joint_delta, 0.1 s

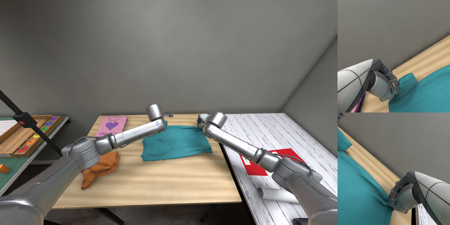R joints 35 41 -47 92 22 -55 49, 729 -243 38, 12 1 -99, 99 12 12, 0, tips 18 46 133, 24 61 135, 7 59 135, -11 56 131. L joints 52 24 -61 87 15 -78 76, 738 52 90, 9 1 -100, -99 -11 -9, 0, tips 18 -45 133, 25 -60 135, 6 -58 134, -12 -55 131. Torso joints 747. Base. Camera 141 -3 675, 76 -2 -65, -3 -100 0

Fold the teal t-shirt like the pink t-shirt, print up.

R473503512521452519518501t500506498i499495498m500498499r500500500 L482508496556465465517500t500494498i499506498m500500499r500500500 B500500500
